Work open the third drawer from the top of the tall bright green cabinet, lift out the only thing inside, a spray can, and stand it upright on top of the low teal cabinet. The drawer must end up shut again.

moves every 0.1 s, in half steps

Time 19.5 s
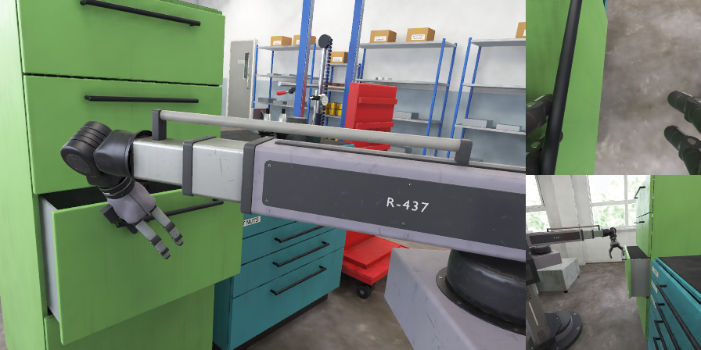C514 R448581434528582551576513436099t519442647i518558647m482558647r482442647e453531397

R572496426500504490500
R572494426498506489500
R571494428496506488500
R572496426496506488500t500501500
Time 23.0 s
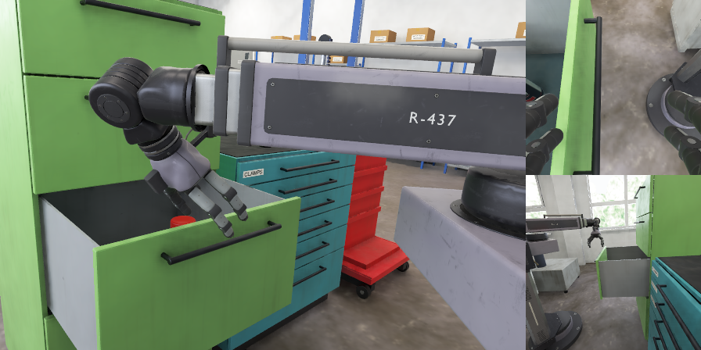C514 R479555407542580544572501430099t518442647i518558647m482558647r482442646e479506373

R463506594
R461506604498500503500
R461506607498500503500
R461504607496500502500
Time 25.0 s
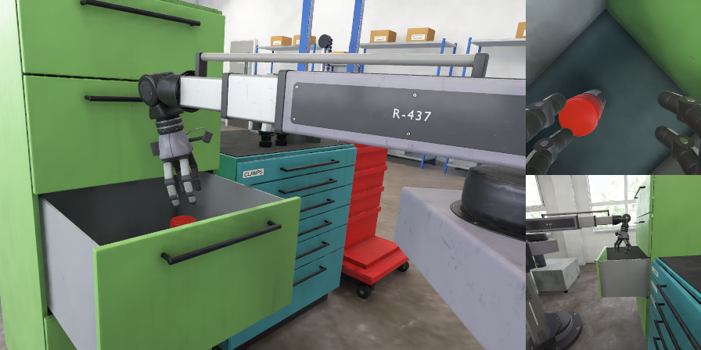C514 R458566463526597502505500400083t518449646i518548646m482548646r482452646e461506447

R479512561504568532500t500507500i500488500m500488500r500511500
R481508558508568530500t500501500i500499500m500499500r500501500
R485504546507556525500t500501500i500503500m500503500r500497500
R490502535507540517500
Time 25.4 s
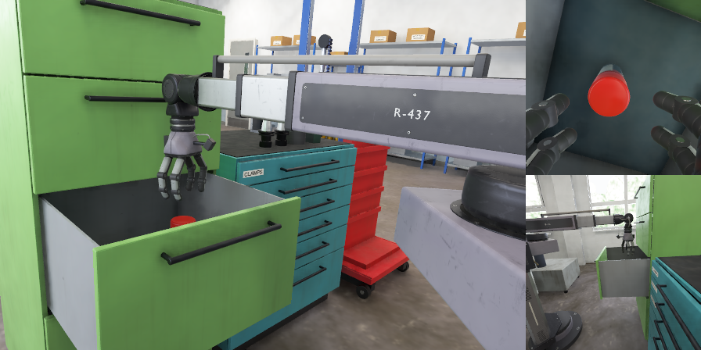C514 R453568476503600498456500410078t518452647i518546647m482546647r482454646e469506459

R495500518506520509500
R498500506502508504500
R500500500
hold
hold
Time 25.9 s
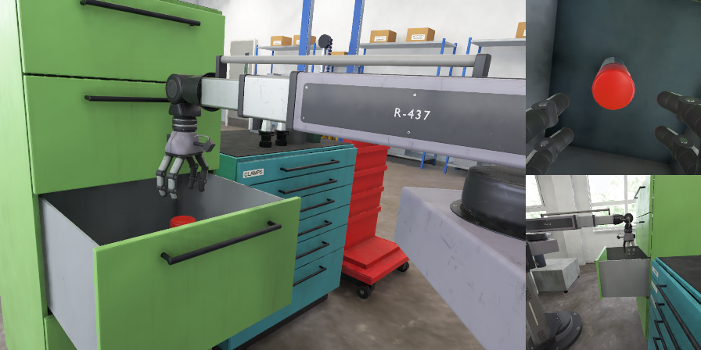C514 R452568477500600500450500413080t518452647i518548646m482548646r482452646e470506460

hold
R500504500
R500518500e500518500
R500536500e500534500
R500548500e500544500
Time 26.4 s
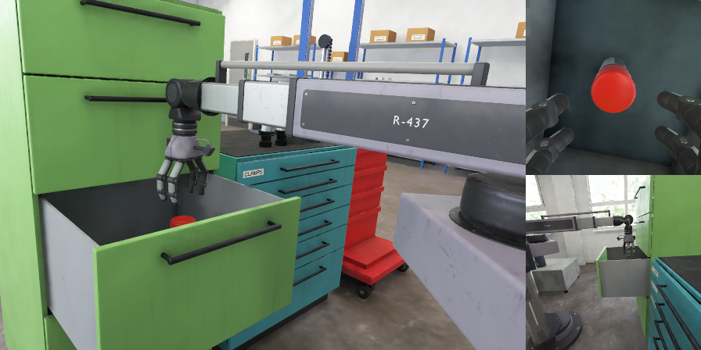C514 R452570477500600500450500413080t518452647i518548646m482548646r482452646e470510460

R500548500e500546500
R500540500e500542500
R500526500e500526500
hold
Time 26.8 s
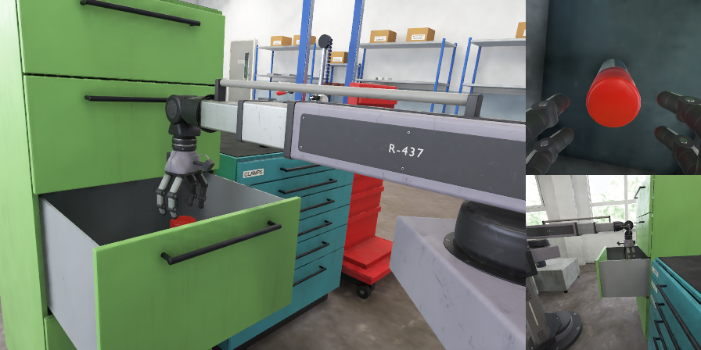C514 R452580477500600500450500413080t518452647i518548646m482548646r482452646e470518460

hold
hold
hold
hold
R500508500e500508500
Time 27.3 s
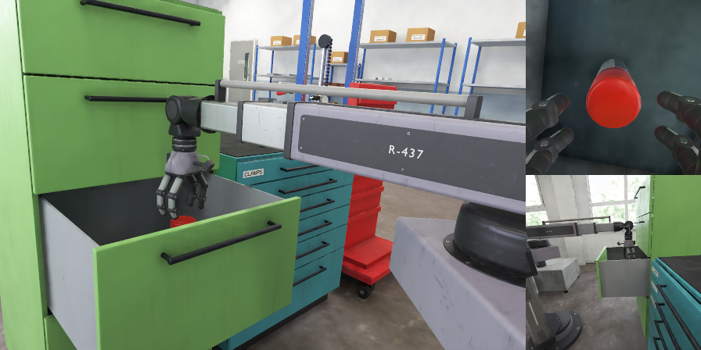C514 R452580477500600500450500413080t518452647i518548646m482548646r482452646e470518460

R500524500e500524500
R500542500e500538500
R500554500e500546500
R500562500e500546500
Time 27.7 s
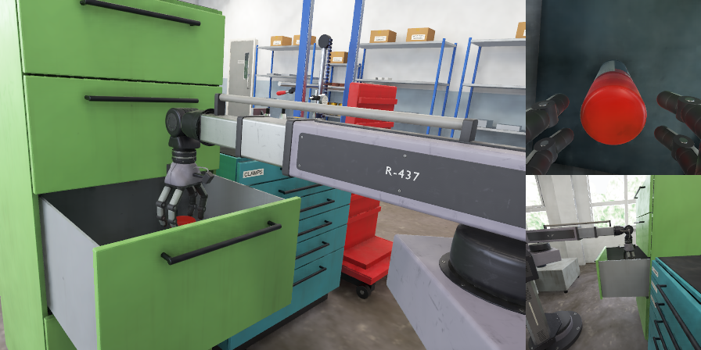C514 R452588477500600500450500413080t518452647i518548646m482548646r482452646e470526460

R500558500e500544500
R500560500e500546500
R500558500e500544500
R500556500e500544500
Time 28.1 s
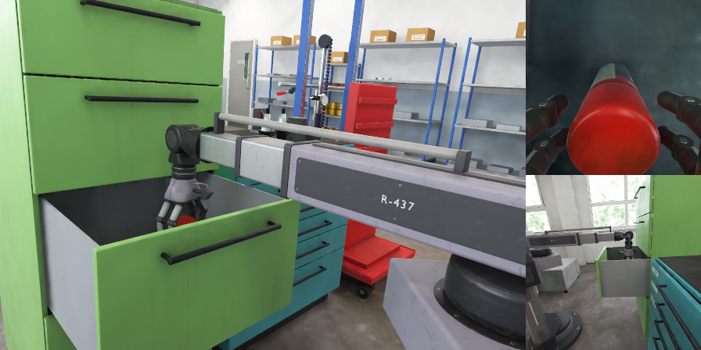C514 R452598477500600500450500413080t518452647i518548646m482548646r482452646e470535460

R500546500e500546500
R500528500e500528500
hold
hold
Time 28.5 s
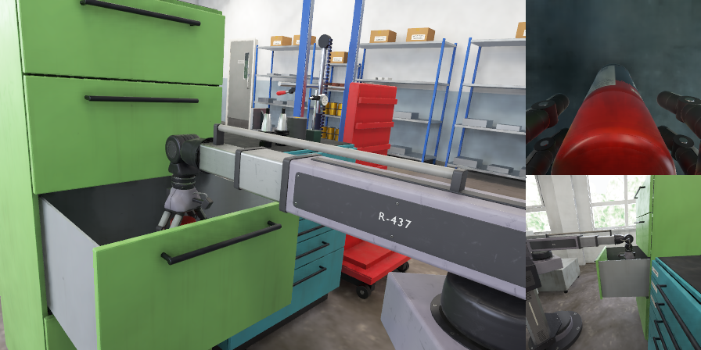C514 R452603477500600500450500413080t518452647i518548646m482548646r482452646e470542460

Rt500504500i500496500m500496500r500504500
Rt500505500i500495500m500495500r500505500
Rt500505500i500495500m500495500r500505500
Rt500504500i500495500m500495500r500505500
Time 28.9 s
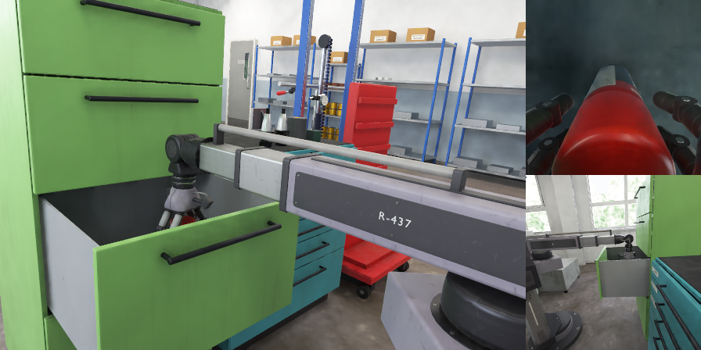C514 R452603477500600500450500413071t518457647i518544646m482544646r482457646e470541460

Rt500504500i500495500m500495500r500505500
Rt500504500i500495500m500495500r500505500
Rt500505500i500495500m500495500r500505500
Rt500505500i500495500m500495500r500505500
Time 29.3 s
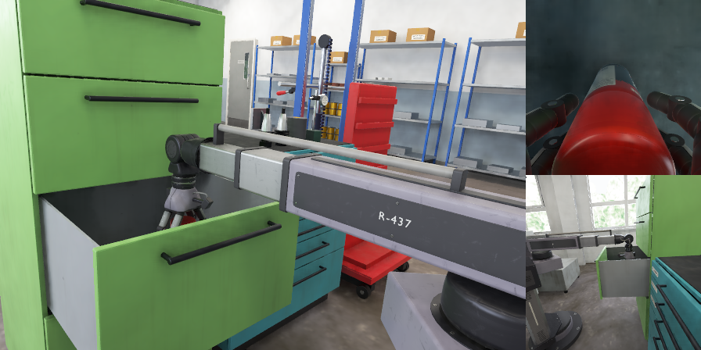C514 R452603477500600500450500413060t518462647i518538646m482538646r482462646e470541460

Rt500505500i500495500m500495500r500505500
Rt500505500i500495500m500495500r500505500
Rt500501500i500495500m500495500r500505500
Rt500501500i500498500m500498500r500502500
Rt500506499i500491499m500492499r500508499
Rt500511498i500485497m500485497r500515497
Rt500513497i500482496m500482496r500518496
hold
Rm500484496
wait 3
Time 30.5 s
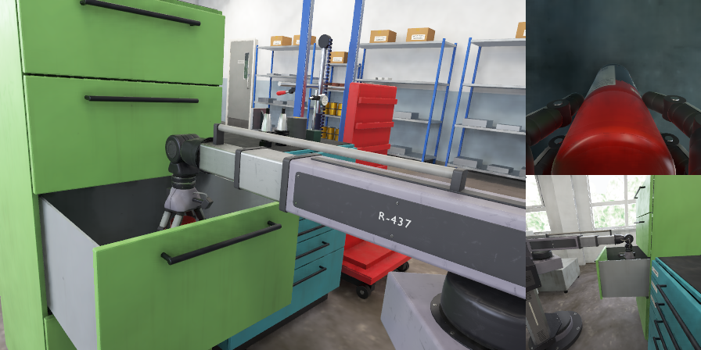C514 R452603477500600500450500413051t519466646i518534646m482533646r482467646e470541460

R500496500
R500488500e500488500
R500478500e500478500
R500470500e500470500
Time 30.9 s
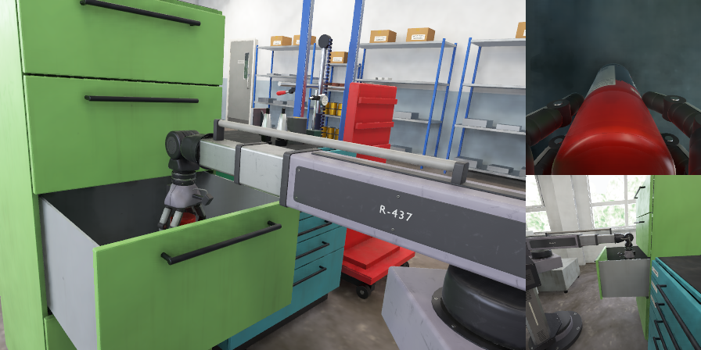C514 R452600477500600500450500413051t519466646i518534646m482533646r482467646e470539460

R500460500e500464500
R500454500e500456500
R500448500e500454500
R500444500e500454500
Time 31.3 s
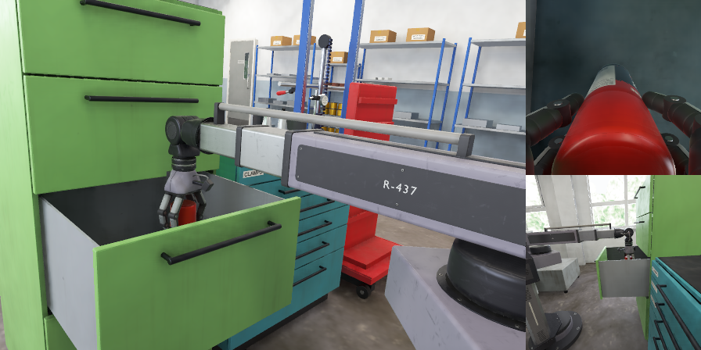C514 R452591477500600500450500413051t519466646i518534646m482533646r482467646e470530460

R500438500e500454500
R500438500e500456500
R501436498e500454500
R501440498e500456500
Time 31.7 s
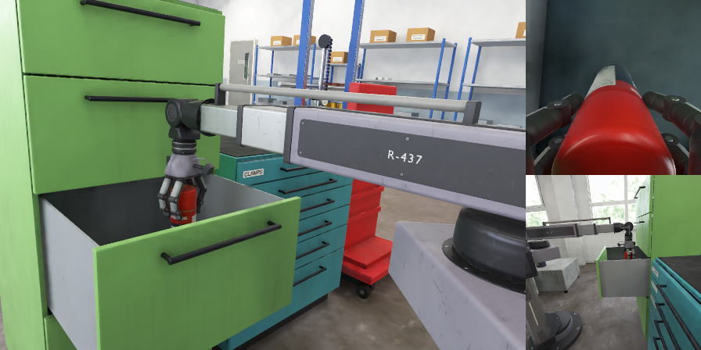C514 R452580477500600500450500413051t519466646i518534646m482533646r482467646e470520460

R500440500e500456500
R500440500e499454502
R500440500e500456500
R500440500e500454500
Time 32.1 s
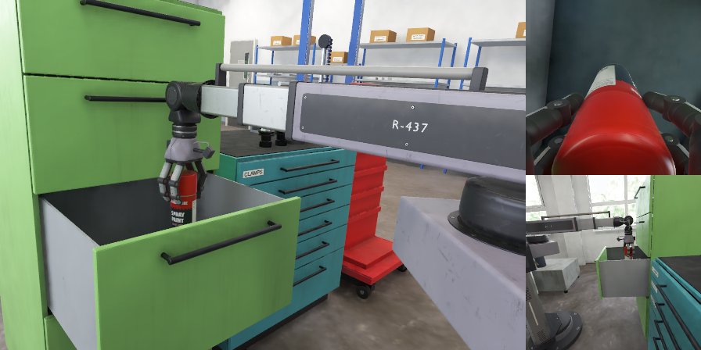C514 R452570477500600500450500413051t519466646i518534646m482533646r482467646e470510460

R500440500e500456500
R500440500e500456500
R500438500e500456500
R500438500e500456500
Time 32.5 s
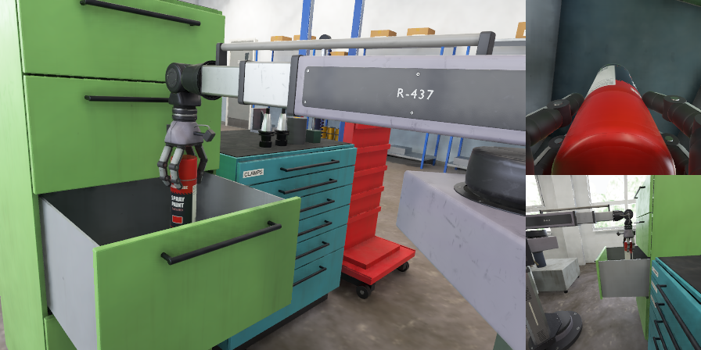C514 R452560477500600500450500413051t519466646i518534646m482533646r482467646e470500460

R500438500e500456500
R500438500e500456500
R501440498e500456500
R501440498e500454500
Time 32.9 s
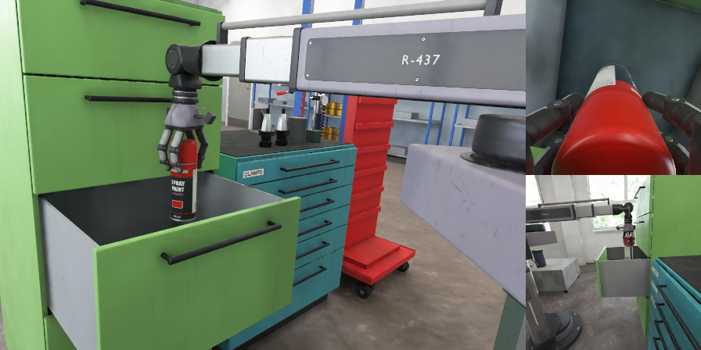C514 R452550477500600500450500413051t519466646i518534646m482533646r482467646e470490460

R500438500e500456500
R500440500e499454502
R500440500e500454500
R500438500e500456500
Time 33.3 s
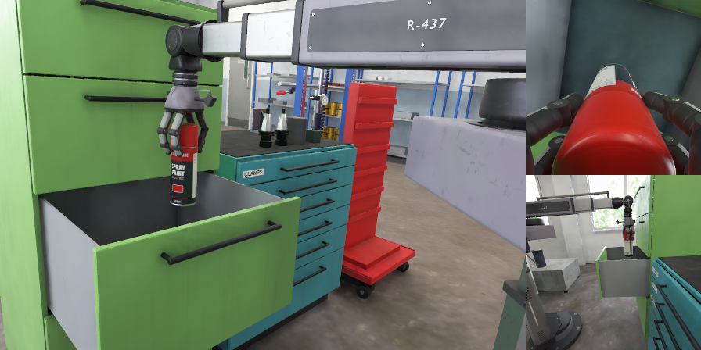C514 R452540477500600500450500413051t519466646i518534646m482533646r482467646e470480460

R500440500e500456500
R500438500e500454500
R500438500e500454500
R500440500e500456500
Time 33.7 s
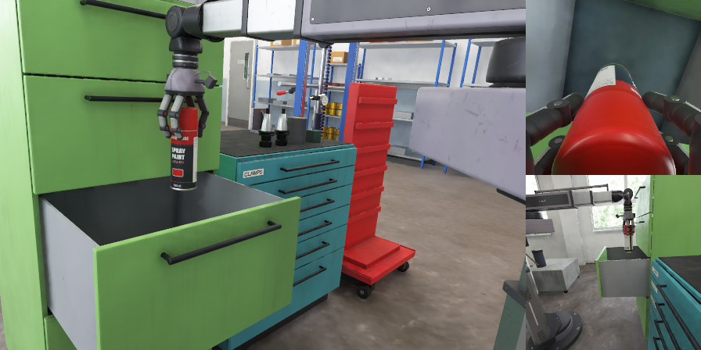C514 R452530477500600500450500413051t519466646i518534646m482533646r482467646e470470460

R500444500e500456500
R501452498e500454500
R501462498e500466500
R500476500e500480500
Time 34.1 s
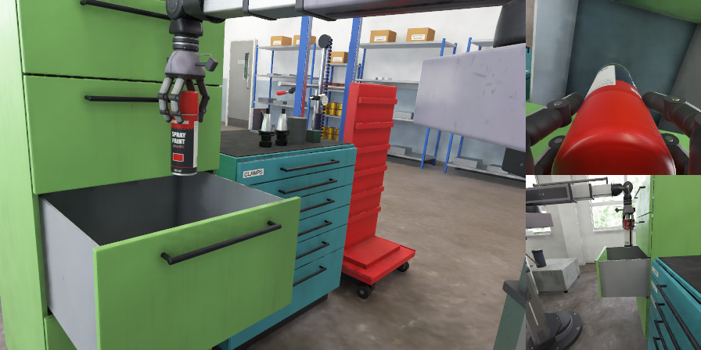C514 R452522477500600500450500413051t519466646i518534646m482533646r482467646e470461460

R500490500
hold
hold
R525500510500498500500
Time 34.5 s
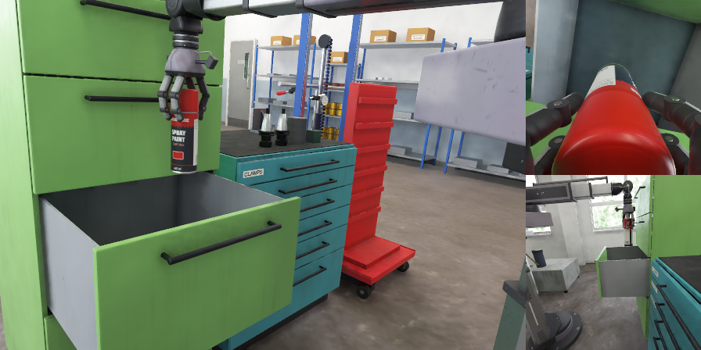C514 R452521477500600500450500413051t519467646i518534646m482533646r482467646e470459460

R554500524500496500500
R586500541500496500500
R600500556500494500500
R602500570500494500500
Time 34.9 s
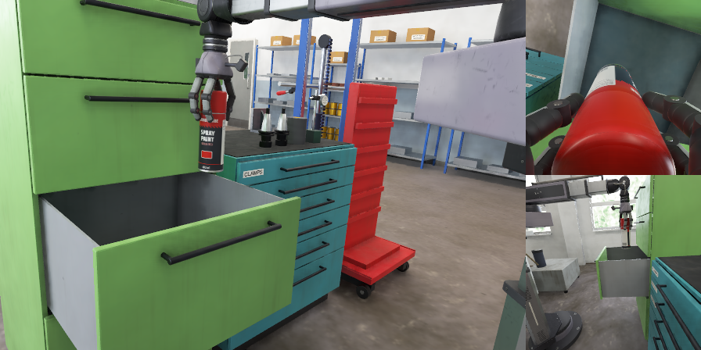C514 R471521487500600500454500411051t519467646i518534646m482533646r482467646e484459466

R599500585501494498500
R587500596501494498500
R571500607501494498500
R554500614500494500500
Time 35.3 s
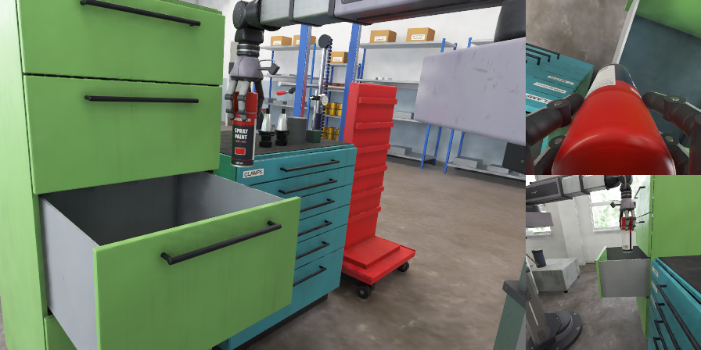C514 R488521508500600500458500409051t519467646i518534646m482533646r482467646e500459483

R539500621500494500500
R524500625501494498500
R510500627501494498500
R496500627
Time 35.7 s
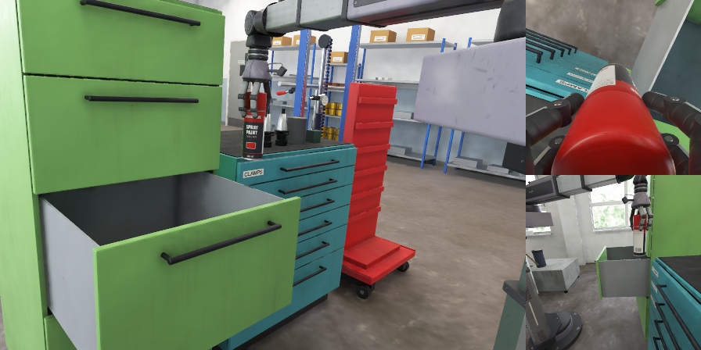C514 R492521535500600499462499408051t519467646i518534646m482533646r482467646e503459509

R485500629502496501500
R474500626502496501500
R469500623501496498500
R462500623501496498500
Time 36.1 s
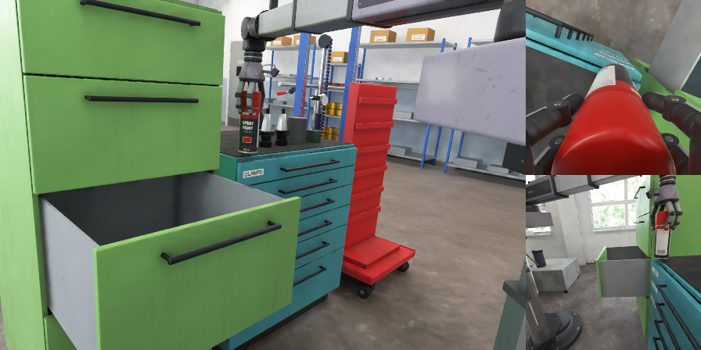C514 R487521562500600500464500407051t519467646i518534646m482533646r482467646e498459536

R458500618
R465500591502498501500
R477498557
R487498525
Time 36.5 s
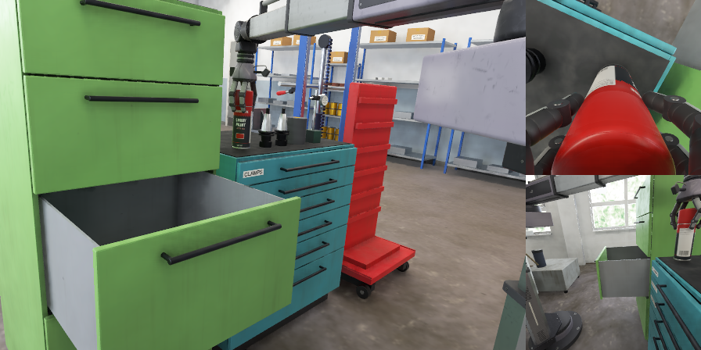C514 R481521579500600500466500406051t519467646i518534646m482533646r482467646e491459555

hold
hold
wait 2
R500500500
hold
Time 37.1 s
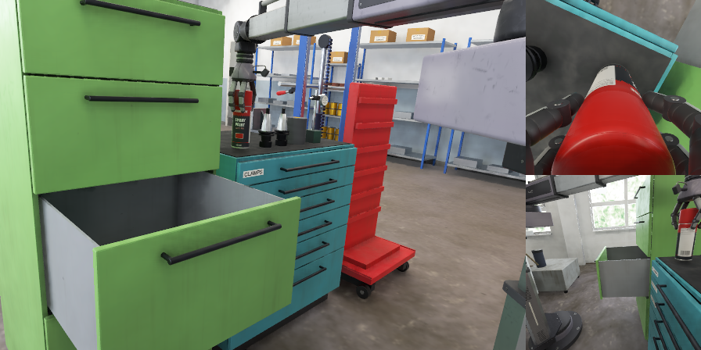C514 R480521579500600500466500406051t519467646i518534646m482533646r482467646e490459556

hold
R500502500
R500504500
R500504500
R501504498e502508501
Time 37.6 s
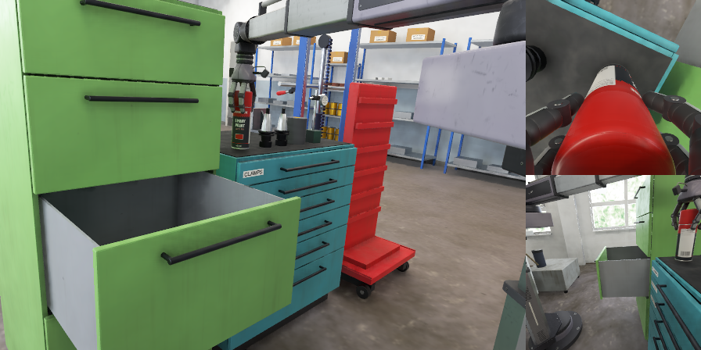C514 R480522579500600500466500406051t519467646i518534646m482533646r482467646e490460556

R501506498e502510501
R500508500e499512502
R500508500e499512502
R500508500e499512502
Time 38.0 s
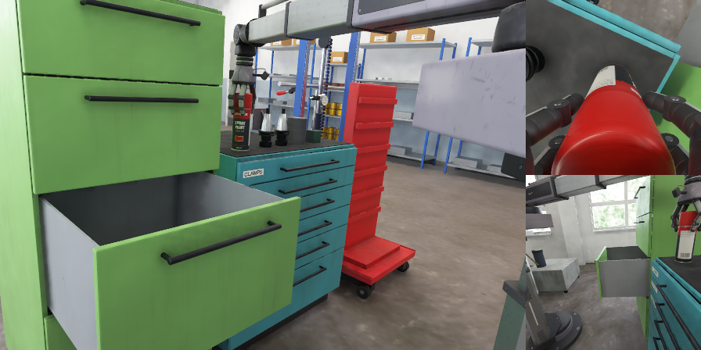C514 R480524579500600500466500406051t519467646i518534646m482533646r482467646e490462556

R501508498e499512502
R500510500e499512502
R500510500t499511498i501483496m501484496r501517496e499514502
R500494500i501483496m501484497r501517496e500496500
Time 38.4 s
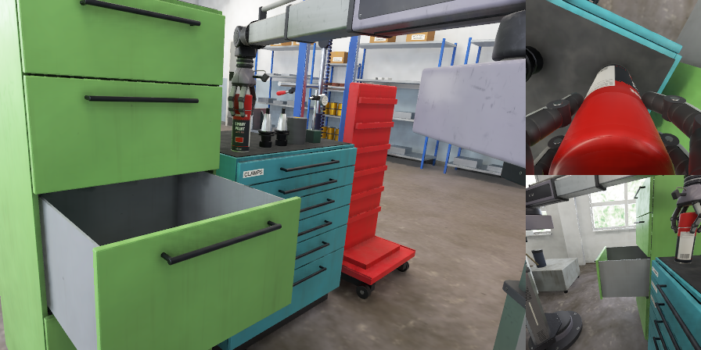C514 R480525579500600501466501406051t519466646i518533646m482533646r482467646e490464556

R500494500i501484496m501485497r501517496e501492498
Re501496498
hold
hold
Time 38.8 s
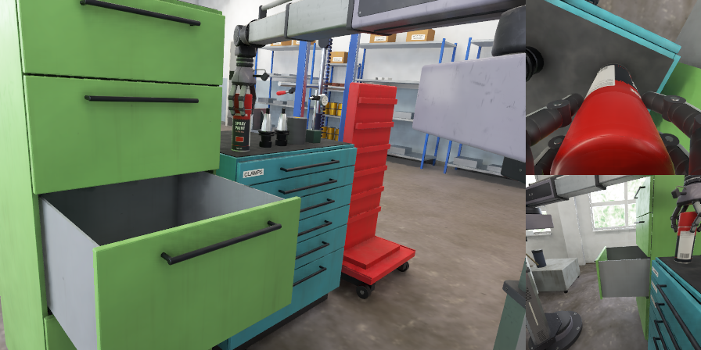C514 R480524579500600500466500406051t518466646i518533646m482533646r482467646e490463556

hold
R500502500
hold
R500502500
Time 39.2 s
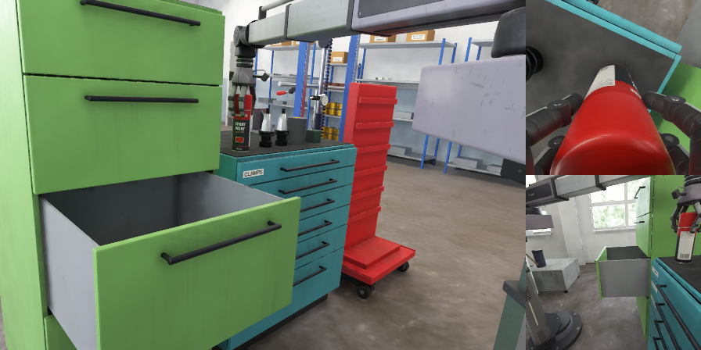C514 R480525579500600500466500406051t518466646i518533646m482533646r482467646e490463556

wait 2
R500504500t500508499i500488498m500488498r500512498
Rt500502500i500497500m500497500r500503500
Rt500499500i500501500m500501500r500499500
Rt500499500m500502500r500499500
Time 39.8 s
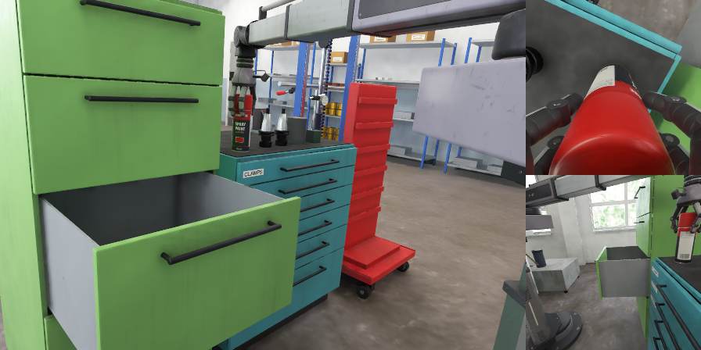C514 R480525579500600500466500406053t519465647i518534646m482534646r482465646e490464556

Rt500498500i500502500m500502500r500498500
Rt500498500i500502500m500502500r500498500
Rt500494500i500506500m500506500r500494500
Rt500489500i500511500m500512500r500489500
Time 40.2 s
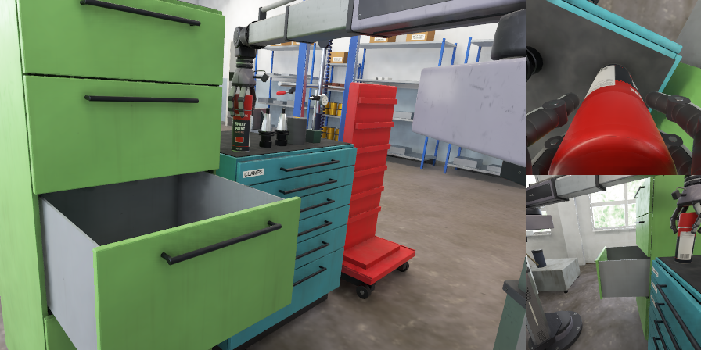C514 R480525579500600500466500406062t519461647i518539646m482538646r482461646e490464556

Rt500486500i500515500m500515500r500485500
hold
hold
Rm500503500
hold
